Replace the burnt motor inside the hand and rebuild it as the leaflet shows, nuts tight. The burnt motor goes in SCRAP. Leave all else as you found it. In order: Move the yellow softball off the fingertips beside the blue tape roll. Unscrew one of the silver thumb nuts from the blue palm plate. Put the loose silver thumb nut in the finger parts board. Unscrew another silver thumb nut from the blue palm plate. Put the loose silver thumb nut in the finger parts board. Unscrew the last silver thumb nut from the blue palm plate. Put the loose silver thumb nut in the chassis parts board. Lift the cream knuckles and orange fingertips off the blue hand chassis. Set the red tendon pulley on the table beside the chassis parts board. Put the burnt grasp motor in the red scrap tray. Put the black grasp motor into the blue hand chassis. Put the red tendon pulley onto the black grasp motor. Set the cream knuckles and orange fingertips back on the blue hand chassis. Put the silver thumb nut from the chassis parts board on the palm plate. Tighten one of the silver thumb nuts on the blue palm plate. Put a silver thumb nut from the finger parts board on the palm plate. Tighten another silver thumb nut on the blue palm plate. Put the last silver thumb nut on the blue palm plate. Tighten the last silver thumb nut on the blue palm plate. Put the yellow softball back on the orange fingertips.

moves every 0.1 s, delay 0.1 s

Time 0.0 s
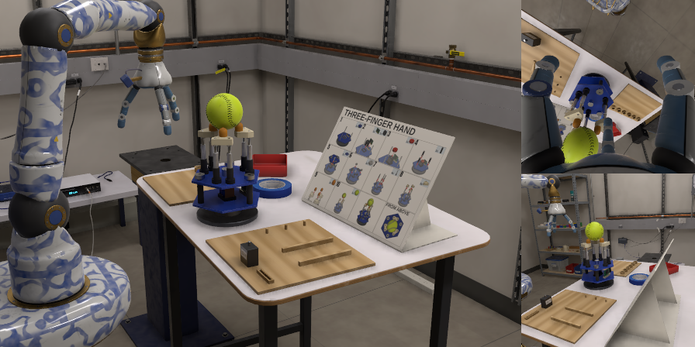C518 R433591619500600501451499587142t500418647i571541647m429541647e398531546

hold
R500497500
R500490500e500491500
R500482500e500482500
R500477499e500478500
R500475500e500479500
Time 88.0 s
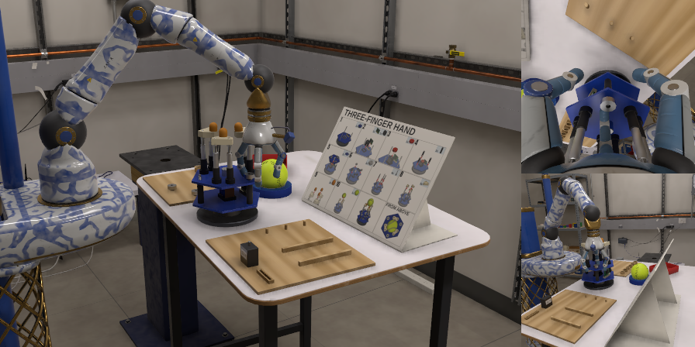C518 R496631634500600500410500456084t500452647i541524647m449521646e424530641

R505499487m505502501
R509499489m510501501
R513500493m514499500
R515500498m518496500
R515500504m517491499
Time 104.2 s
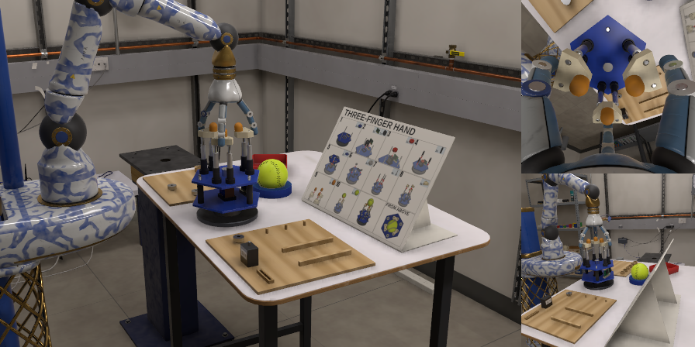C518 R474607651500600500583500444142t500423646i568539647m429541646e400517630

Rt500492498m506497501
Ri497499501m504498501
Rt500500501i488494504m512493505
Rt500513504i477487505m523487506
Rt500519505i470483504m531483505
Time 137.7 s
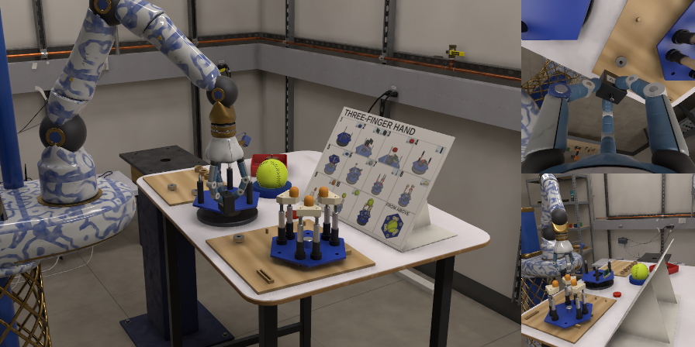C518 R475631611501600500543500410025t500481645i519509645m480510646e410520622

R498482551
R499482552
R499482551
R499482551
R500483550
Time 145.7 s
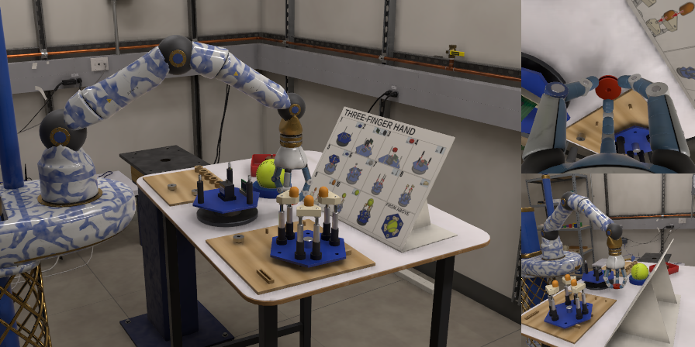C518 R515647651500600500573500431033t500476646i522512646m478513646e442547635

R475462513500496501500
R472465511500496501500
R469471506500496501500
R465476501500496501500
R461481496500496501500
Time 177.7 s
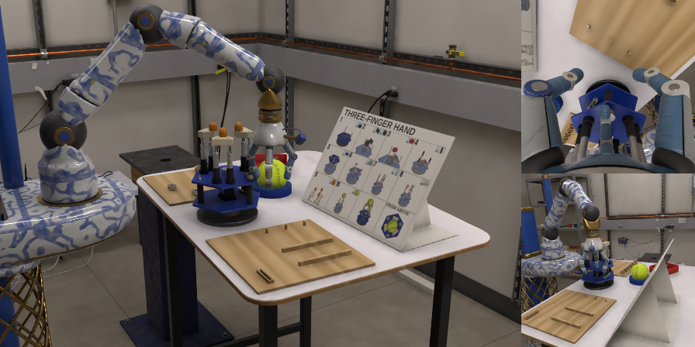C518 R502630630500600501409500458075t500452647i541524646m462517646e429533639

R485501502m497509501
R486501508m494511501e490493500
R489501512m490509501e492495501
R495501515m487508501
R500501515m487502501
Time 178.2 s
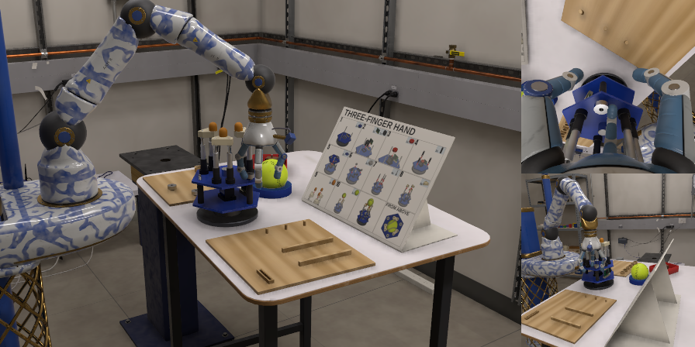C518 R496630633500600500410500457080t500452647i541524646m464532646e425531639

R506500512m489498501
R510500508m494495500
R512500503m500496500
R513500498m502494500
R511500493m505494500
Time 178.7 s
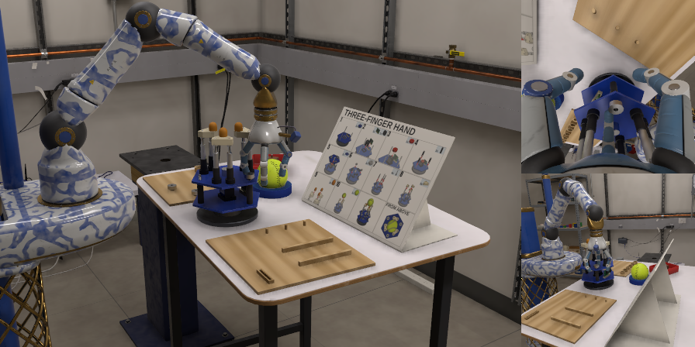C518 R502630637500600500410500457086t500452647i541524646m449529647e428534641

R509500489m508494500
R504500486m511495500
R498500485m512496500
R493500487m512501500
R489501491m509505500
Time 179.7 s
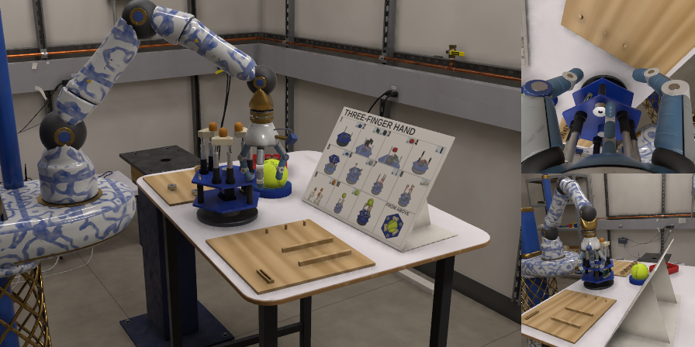C518 R497630631500600500410500457074t500452647i541524646m470526645e425531639

R500501515m485504502
R506500514m486498501
R510500510m490494500
R513500504m496492499
R513501498m501493499
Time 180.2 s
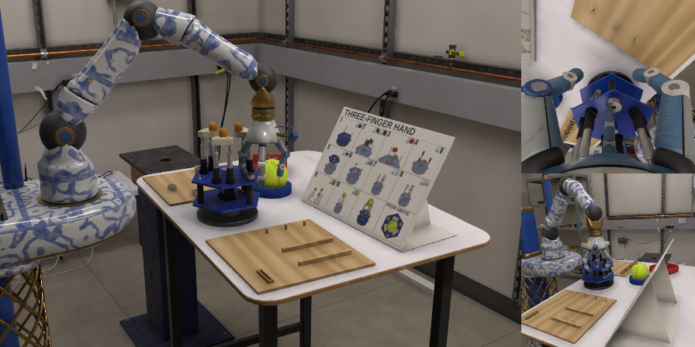C518 R500630637500600500410500457086t500452647i541524646m451529647e427533641

R511500493m504494500
R508500489m507496500
R503500487m508497500
R498500486m508498500
R493500488m507501500
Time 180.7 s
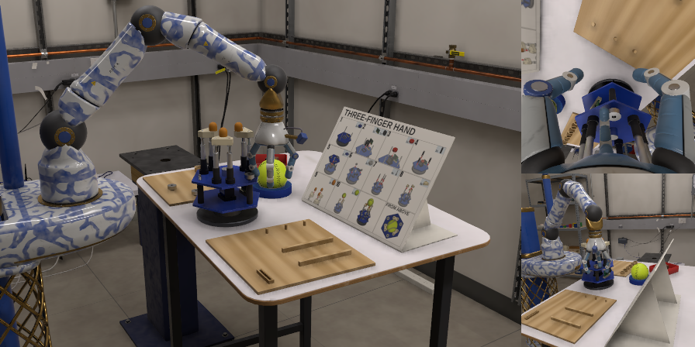C518 R504630632500600501409500458080t500452647i541524646m454516646e430535639

R489501491m506504500
R486501496m503508501
R484501501m499511502
R485501507m494513502
R489502512m490515502
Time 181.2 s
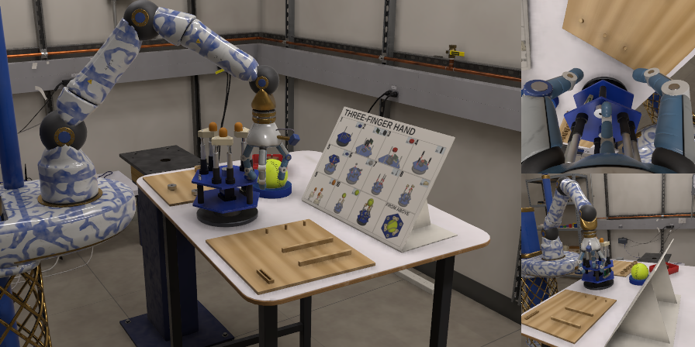C518 R498630630500600500409500458071t500452647i541524646m471519645e426531638

R494502515m486512502
R499501516m483508502
R506500514m486502501
R510500510m490497500
R512501504m497495500
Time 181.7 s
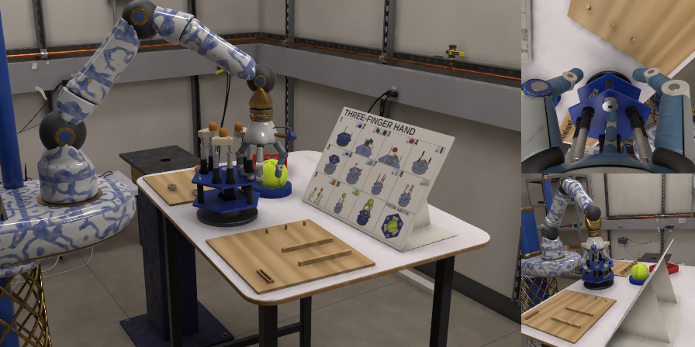C518 R499631637500600500410500457087t500452647i541524646m452534647e426532641

R512501499m502495500
R508500498m504493500
Rm508493500
Rm509494500
Rm509496500
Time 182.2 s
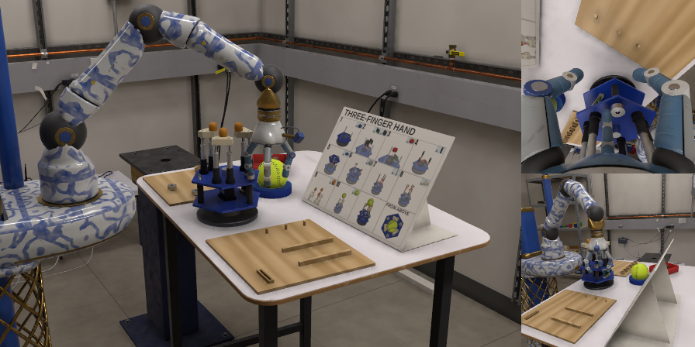C518 R502631637500600500410500457084t500452647i541524646m452525647e429534641

R501500498m510496499
R503500494m509498499
R504500490
R502500488m505502500
R498500487m503504501
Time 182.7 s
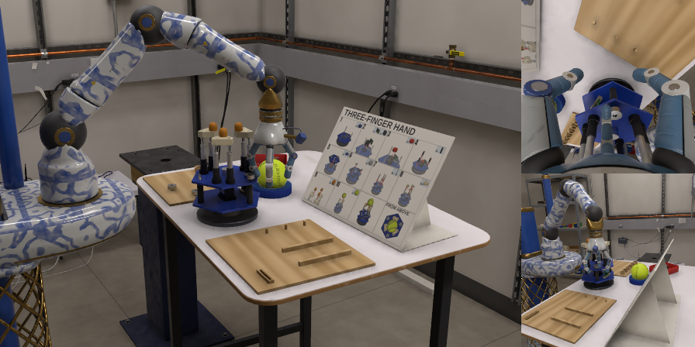C518 R504631633500600500410500457076t500452647i541524646m461518646e430535640

R493500488m501506501
R489501492m499508501
R486501497m497509501
R485501502m495509501
R487501507m492508501
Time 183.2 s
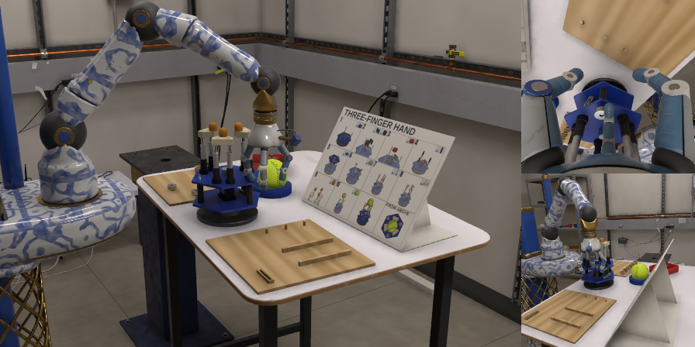C518 R499631629500600500410500457075t500452647i541524646m466525646e426532638

R490501511m491506501
R496500513m492504500
R502499513
R507500511m497499500
R510500508m499497500
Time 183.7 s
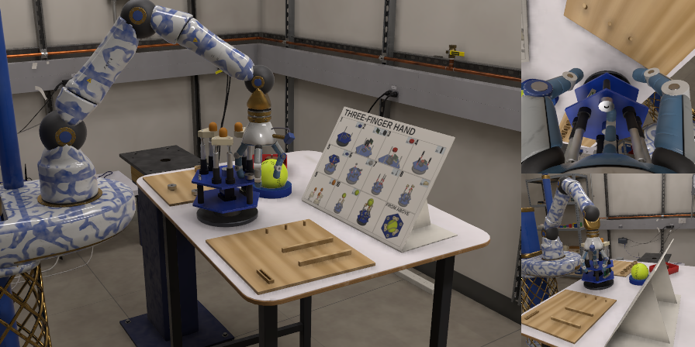C518 R497631636500600500410500457085t500452647i541524646m455533646e425531641

R513500503m502495500
R515500498m504492500
R513500492m507490500e509505494
R509500487m510489500e507503492
R504500484m514491500e503501493
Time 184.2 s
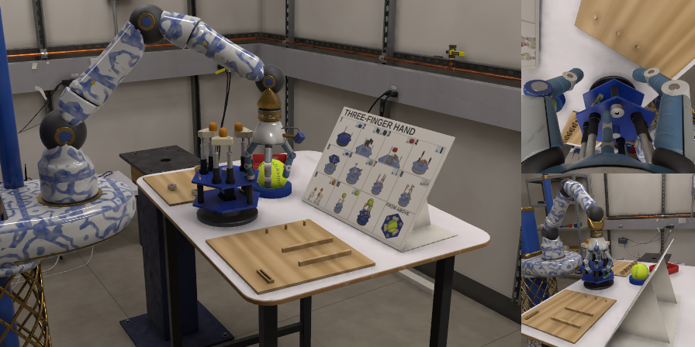C518 R504631635500600500410500457085t500452647i541524646m449523646e430535640

R498500484m513494500
R492500486m511501500
R489501489m506505500
R487500496m502507500
R486500501m499506500
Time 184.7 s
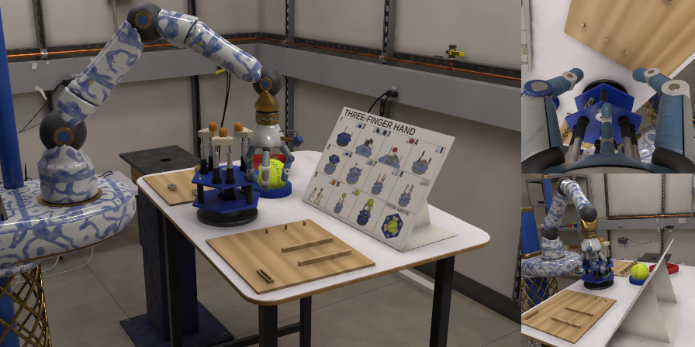C518 R500631629500600500410500457074t500452647i541524646m466519646e427532637

R488500507m496505501
R491500511m493505501
R497500513m492503501
R502500514m491502501
R508500514m490498501
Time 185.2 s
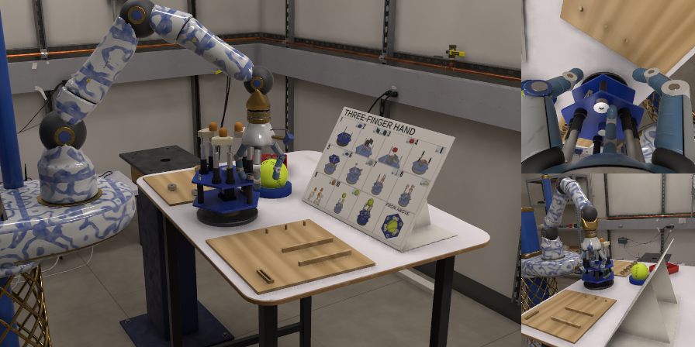C518 R496631634500600500410500457080t500452647i541524646m463531646e425531639

R512500511m492494500
R515500504m496491500
R515500498m502491500
R513500492m506493500
R509500489m508495500
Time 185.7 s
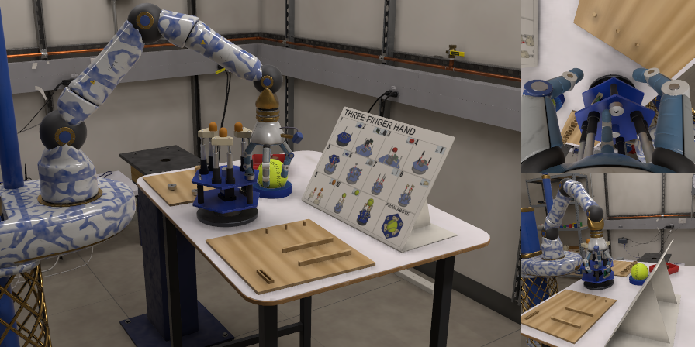C518 R503631636499600500410500457085t500452647i541524646m449523647e429535640

R504499486m510496500
R498500485
R493500486m508503500
R489500490m506506500
R486500495m503509500
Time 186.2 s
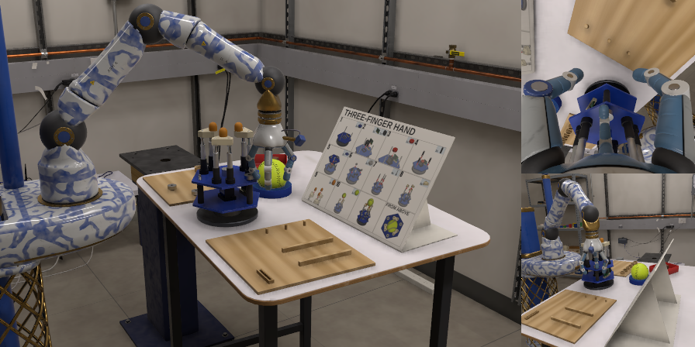C518 R502631629500600501409500458075t500452647i541524646m462516646e429533638

R485501501m498508501
R488500507m495508501
R491500512m494505501
R493500517m493503500
R494499519500499500500m494502500
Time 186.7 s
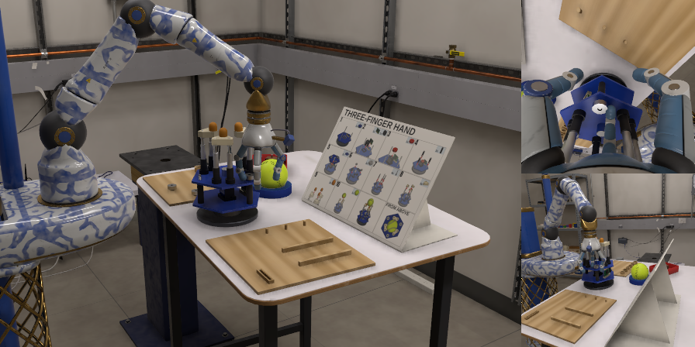C518 R495631633500600500410500457080t500452647i541524646m461529647e424530639

R495500515500493502500m496500500
R496500507500488504500m499497500
R496499503501486505500
R495499503502485505500m501496500
R495500504502485504500
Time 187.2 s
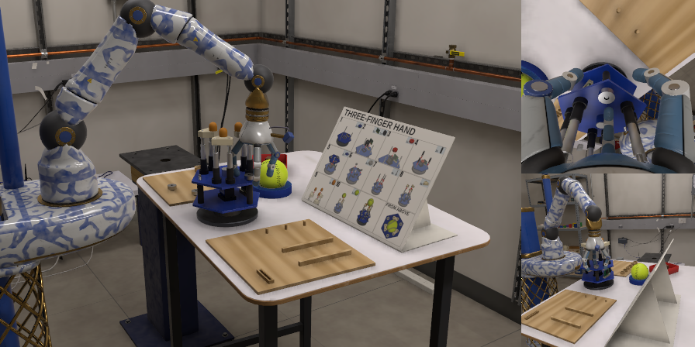C518 R492631638494600501421495438081t500452647i541524646m457525646e425531640

R495500503502485504500
R495499503502485505500
R496499503502486504500
R498500502502492502500
R499500501501497501500
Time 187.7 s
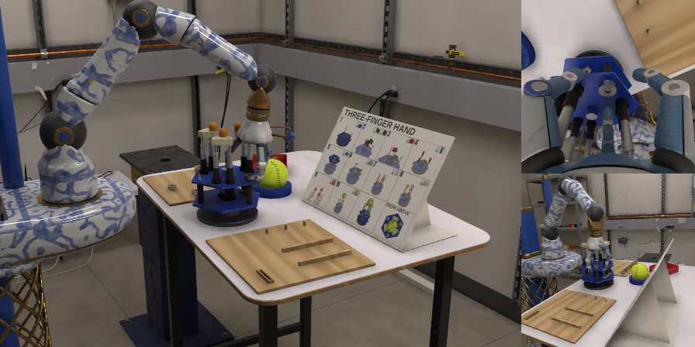C518 R490631640487599502439493421080t500452647i541524646m458524647e426531639

hold
hold
Rt500503500i498499500m503499500
Rt500508500i493496500m507496500
Rt500512500i490494500m510494500
Rt500512500i490494500m510494500
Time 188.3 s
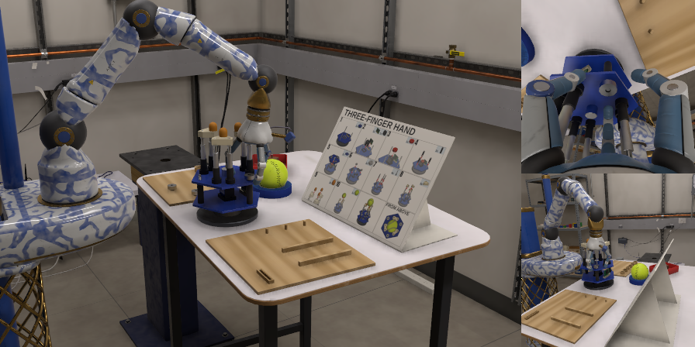C518 R490631640486599502440493420067t500459647i536521646m464521647e426532639

Rt500512500i490494500m510494500
Rt500512500i490494500m511494500
Rt500512500i490494500m511494500
Rt500512500i490494500m511494500
Ri490494500m511494500
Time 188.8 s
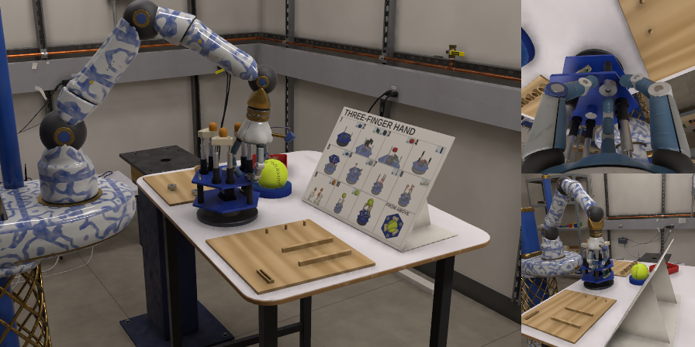C518 R490631640486599502440493420031t500478647i522512647m479512647e426532639

Rt500505500i496498500m505497500
Rt500500499i495497500m500500499
Rt500506497i494497497m507496496
Rt500514494i485491492m517490491
Rt500517493i482490489m521488489
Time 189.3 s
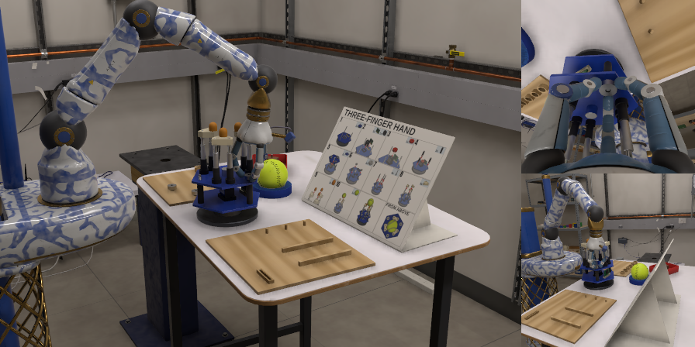C518 R490631640486599502440493420022t500481646i516510647m482510647e426532639

R500500500500502500500t500515493
R500500499500509500500i483490490
R500500500500515500500
R500500500499518500500
R500500499499519500500
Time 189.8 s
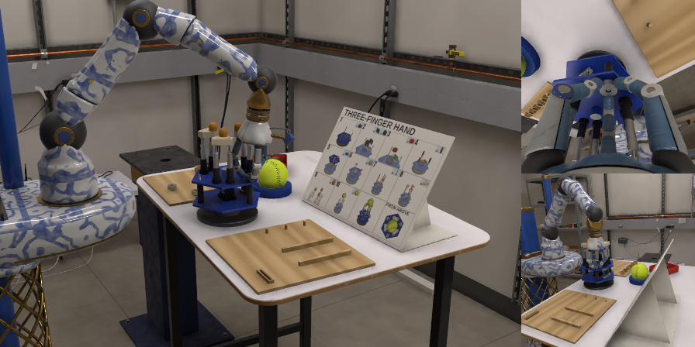C518 R490631640487599504425493434021t500482646i517509646m484511646e426532639

R500500499500519500500i481491490m517487490
R500500499500519500500
R500500499500519500500i481492490m517486490
R500500500500519500500e498498498
R500500500500519500500
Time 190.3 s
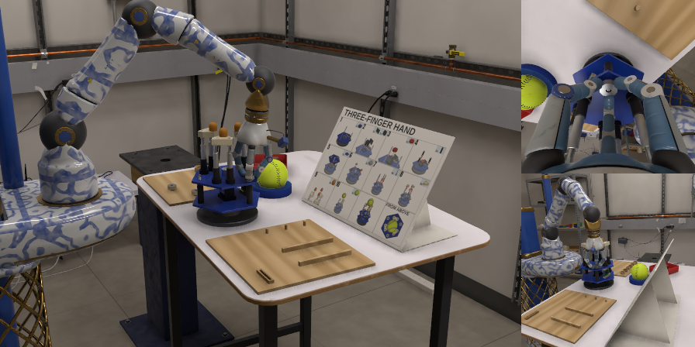C518 R490631640489599509406493465021t500482646i517509646m484511647e425531639

R500500500500519500500
R499500500500519500500
R499500500500518500500t500515493i480491489m518485489
R500500500500511500500t500517492i477490487m520484487
Rt500519490i474490485m522482485
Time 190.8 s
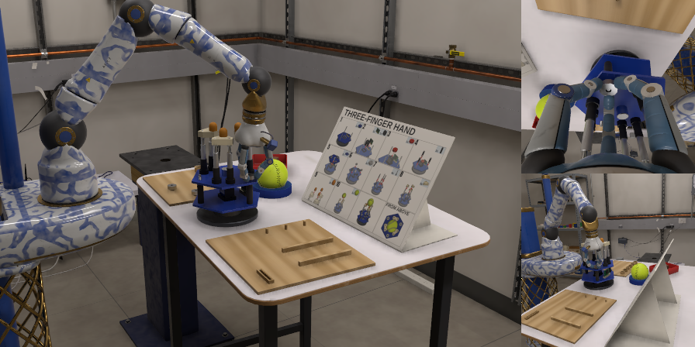C518 R490631640493599512400493496021t500482646i517508646m485511646e424530640

Rt500520490i473489484m523482484
Rm523481484
Rt500515493i479492489m518486489
Rt500505498i492497497m506495497
Rt500499500i501500500m499500500
Rt500499500i501501500m499500500
Rt500498500i501501500m498500500
Rt500498500i501501500m498501500
Rt500494500i504503500m495502500
Rt500492500i507505500m493503500
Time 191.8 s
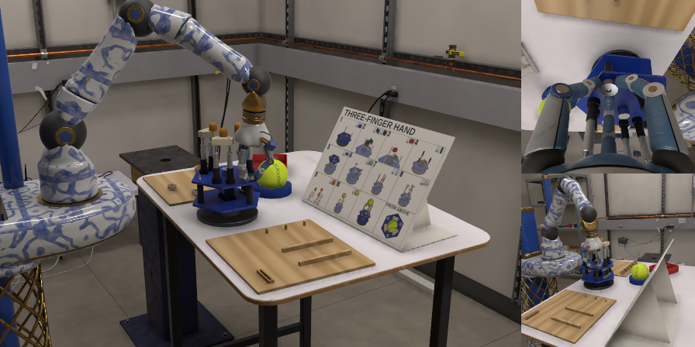C518 R490631640493599512400493496027t500479647i520510647m482512647e424530640

Ri505504500
hold
Rm498500500
Ri500501500
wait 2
R502487495t500499500i501501500m499500500
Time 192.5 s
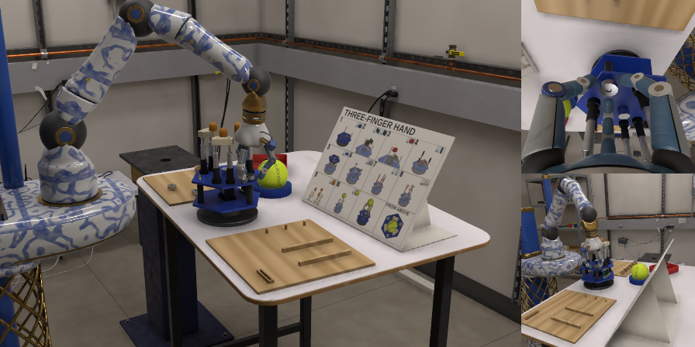C518 R490631640493599512400493496041t500471647i525514647m475515647e424530640

R506475489
R513474480t500499500
R517476473500499500500
R511470482500492499500
R501461496500486498500
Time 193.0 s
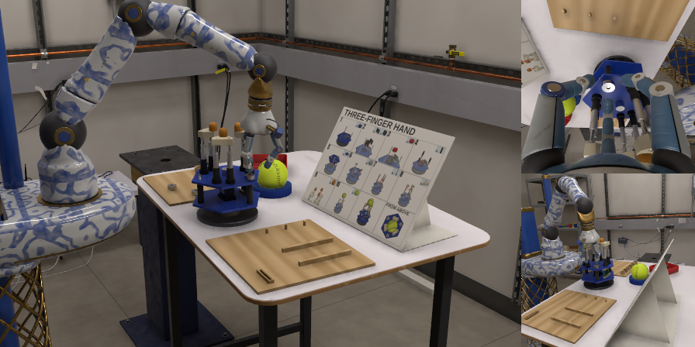C518 R496618631493599512400494494043t500470647i526515647m474515647e424529636

R494455506499483498500
R492454510499482498500
R491454512500482499500
R489456514500482499500
R486463517500482499500
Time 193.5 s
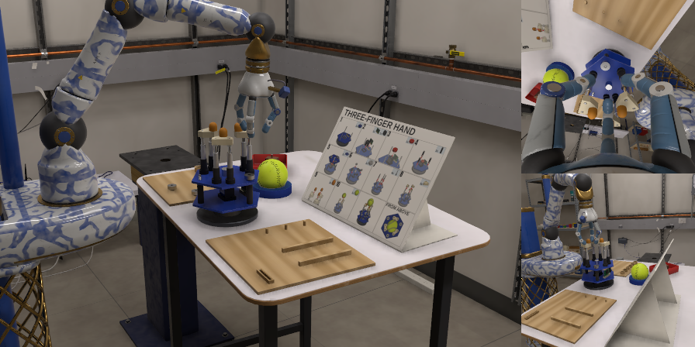C518 R492593635494599509408498462043t500470647i526515647m474515647e414523635

R483471521500482499500
R479480527500482499500
R475487532500483499500
R472494536500483499500
R470498538500482499500
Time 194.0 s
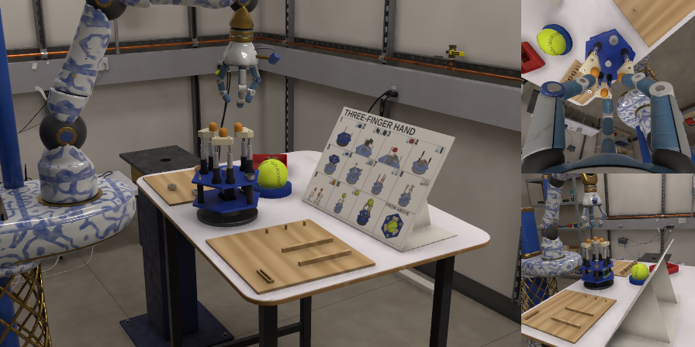C518 R480581649495600506426500433043t500470647i526515647m474515647e402518635

R469500538499482499500
R469500538500482499500
R470502537500482500500
R471505535500483500500
R475512531500483500500
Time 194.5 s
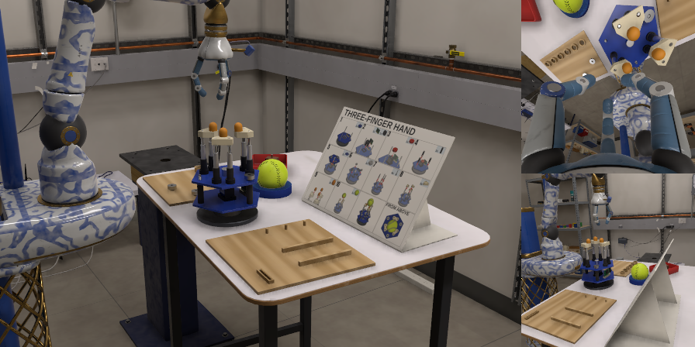C518 R464582671495600503454500411043t500470647i526515647m474515647e392515635

R480520525500482500500
R485530519500482500500
R489537514500482500500
R492543510500482500500
R494547507500483499500
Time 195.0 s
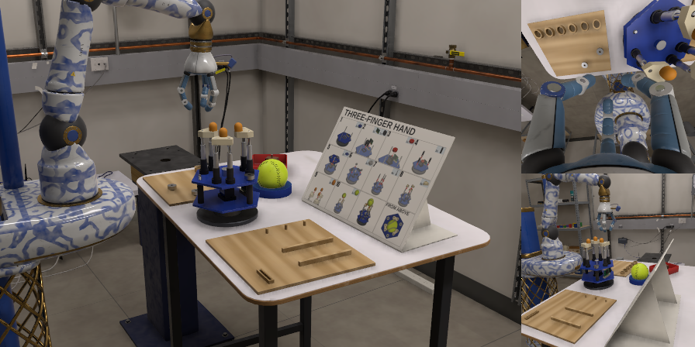C518 R454597682495600500487499401044t500470647i526515647m474515647e393516638

R494548507500483499500
R494548507500482500500
R494548507500482500500
R494548507500482500500
R494547507500482500500
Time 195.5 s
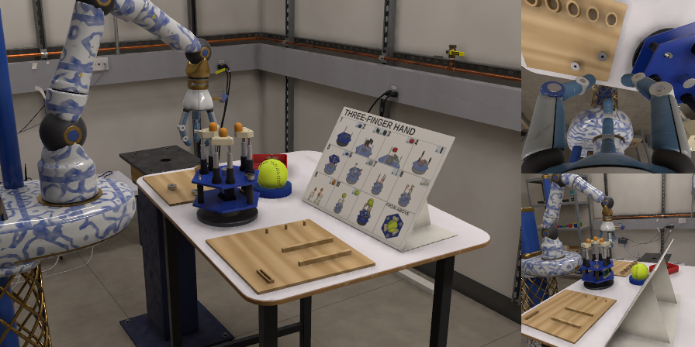C518 R451625686496600497521498402044t500470647i526515647m474515647e400520647

R495547506500483499500
R496543504500488499500
R497535503500493500500
R499520501
R500506500
